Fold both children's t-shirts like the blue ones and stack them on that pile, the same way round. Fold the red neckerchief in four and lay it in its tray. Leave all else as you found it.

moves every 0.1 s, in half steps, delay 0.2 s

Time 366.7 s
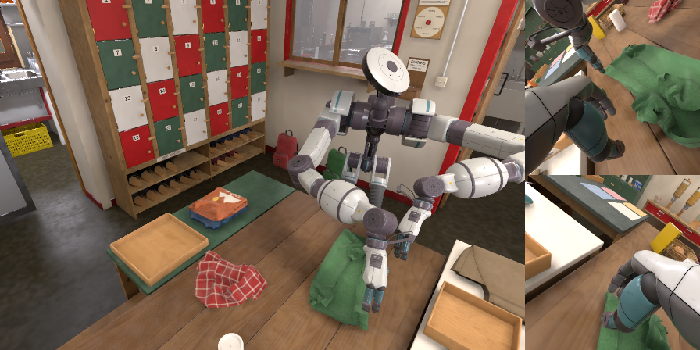C530 R596706402507600493456497410041t521528653i530589655m506589654e549663532 L640703454506600493563502578055t521479653i530405655m506404655e766621491

R462484562510470507500t500503500i500494500m500495500 L546482509508504506500
R467490566507470503500i500499500m500499500 L534490506505504504500
R475494574503468499500t500502499i500496499m500498500 L530494506504504502500
R482496582501468498500t500501500i500499500e429504563 L525494507
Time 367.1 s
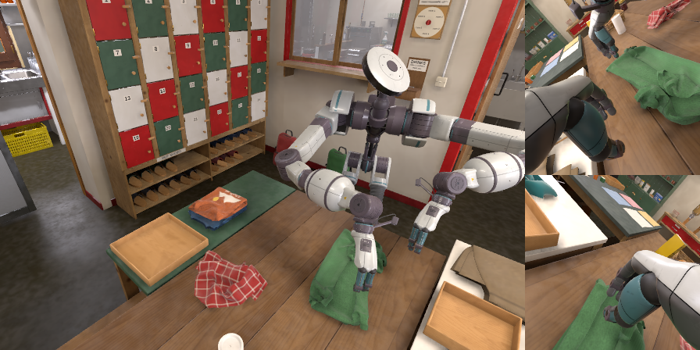C530 R588700416500600499478499402020t522538653i530578655m506579654e536660540 L654697458500600499565501576055t521479653i530405655m506404655e781621503

R488494584503468499500t500502500i500498500 L524492506500504500500e521496518
R493496586503468499500t500504499i500497499m500499499 L522494505
R499496589503468499500t500501500i500500499m500499500 L520496504501504498500
R505500589503466499500i500501500 L517500505
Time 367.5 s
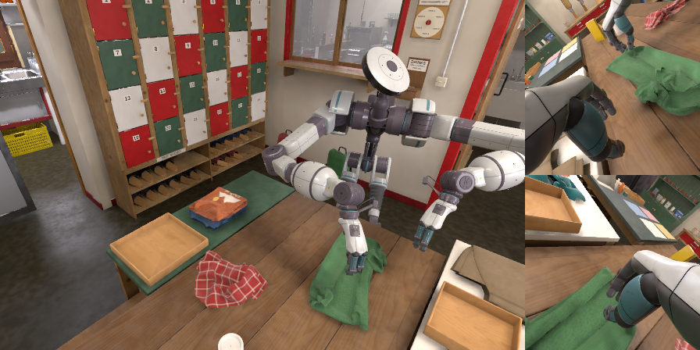C530 R584699433499600499501499400017t522539653i530576655m506578654e521660553 L659695459499600499568501574055t521479653i530405655m506404655e787621508

R509498586503466497500 L512498503500504500500
R511500585503468497500e458498556 L508498501
R512500584501468498500e462496553 L506498501500502500500
R516502579501468498500e467500551
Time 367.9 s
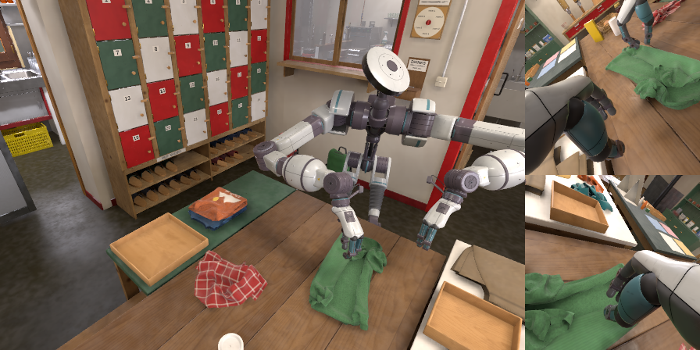C530 R586699451499600500525500403016t521540653i530576654m506577654e511662566 L663695460499600500569501572055t521479653i530405655m506404655e790621511

R520508576502466496500e473504547 L500500500500502500500
R526516576500466496500e478506547
R529524575499468497500
R532526568499470497500
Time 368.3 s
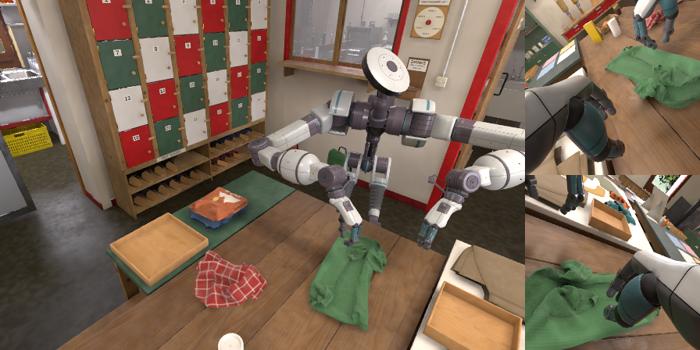C530 R589699468500600498547499412016t521540653i530576655m506577654e503661577 L663695460499600500570501571055t521479653i530405655m506404655e791622512

R529526558501474498500
R523520543502482496500
R515512526501488498500
R508506512
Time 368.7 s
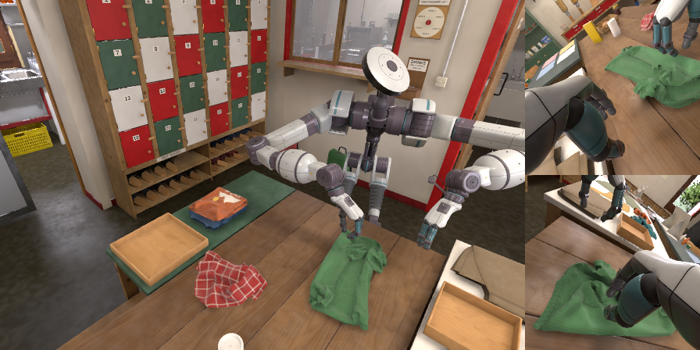C530 R595704480501600497562497422016t521540653i530576655m506577654e500664585 L663695460499600500570501571055t521479653i530405655m506404655e791622512

hold
hold
hold
R501500498500502500500
R503500497500506500500
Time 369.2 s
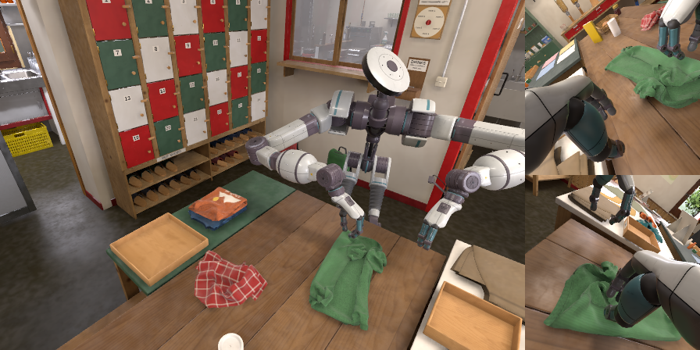C530 R597705484502600497566497425016t521540653i530576655m506577654e500665586 L663695460499600500570501571055t521479653i530405655m506404655e791622512

R508500497500514500500
R511502494500520500500
R514504493500526500500
R517506492500528500500e511510485
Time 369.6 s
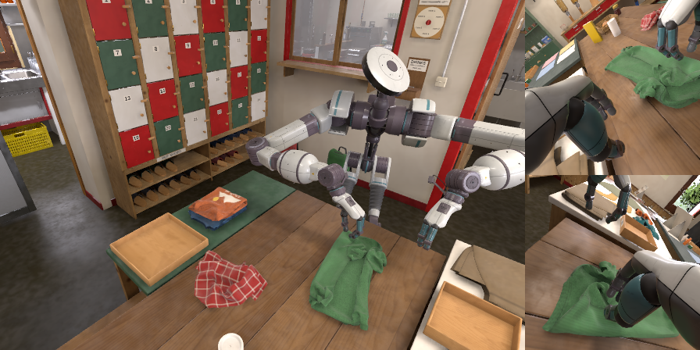C530 R598705483502600497561497421016t521540653i530576655m506577654e500665586 L663695460499600500570501571055t521479653i530405655m506404655e791622512

R517508490500530500500e512510481
R516508489500530500500
R516510489500530500500
R516512489499530502500
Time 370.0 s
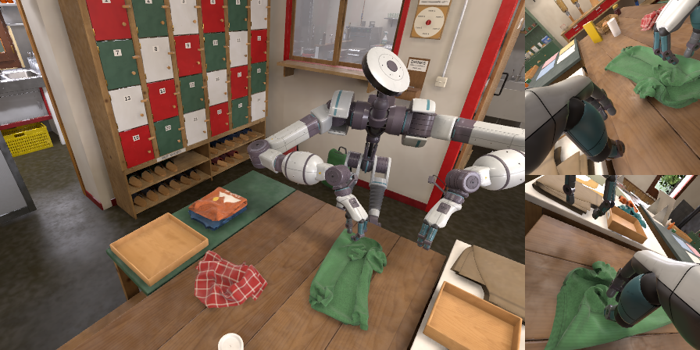C530 R601707481502600498543497410016t521540653i530576655m506577654e503668583 L663695460499600500570501571055t521479653i530405655m506404655e791622512

R517516490499530502500
R518518488499530502500
R516524489500526500500
R513530490499522502500
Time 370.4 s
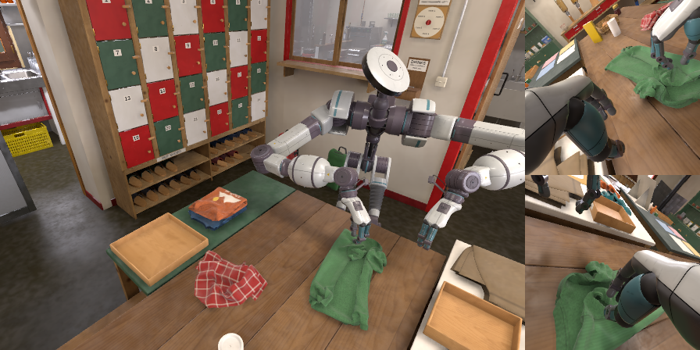C530 R604710479501600498522497402016t521540653i530576655m506577654e507673578 L663695460499600500570501571055t521479653i530405655m506404655e791622512

R509526493499516502500
R506516496499510502500
R503508499
hold
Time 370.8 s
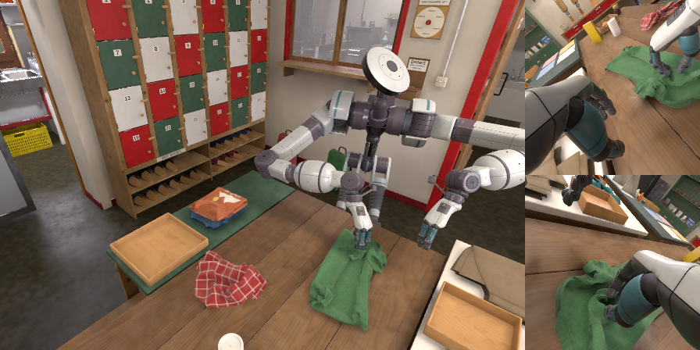C530 R607715477501600497507497400016t521540653i530576655m506577654e512678575 L663695460499600500570501571055t521479653i530405655m506404655e791622512

hold
hold
R500506500
R500514500
R500522500
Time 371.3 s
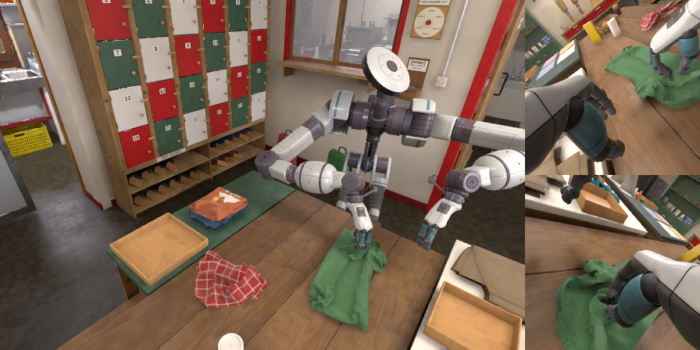C530 R607715477500600497507497400016t521540653i530576655m506577654e513679574 L663695460499600500570501571055t521479653i530405655m506404655e791622512

R500524500
R500520500
R500512500
R500506500
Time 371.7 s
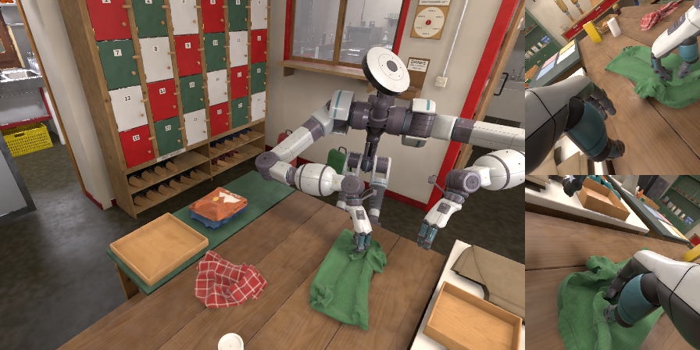C530 R607720477500600497507497400016t521540653i530576654m506577654e513681575 L663695460499600500570501571055t521479653i530405655m506404655e791622512

R500506500
hold
hold
Rm500500501
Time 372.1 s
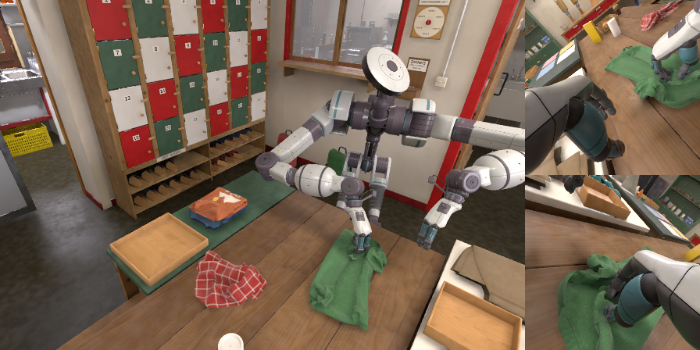C530 R607721477500600497507497400016t521540653i530576654m506577654e513682576 L663694460499600500570501571055t521479653i530405655m506404655e791622512

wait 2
Rt500495500i500504500m500504500
R499504497t500491500i500509500m500509500
Rt500486500i500514500m500514500
Rt500483500i500518500m500518501
R502502496t500481499i500519499m501520500
R500504496t500480499i500519499m501520500
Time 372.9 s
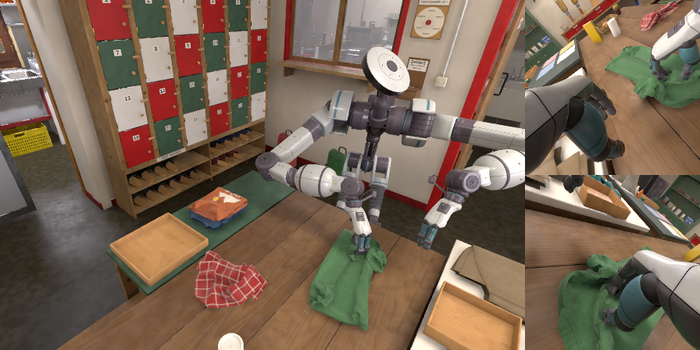C530 R607721477500600497507497400034t521531653i530586654m506585654e514682576 L663695460499600500570501571055t521479653i530405655m506404655e791622512

R500504496t500480498i500518499m501520499
Rt500483498i500515499m500516499
R501502498t500488499
R501504498t500502501i500496501m499500501
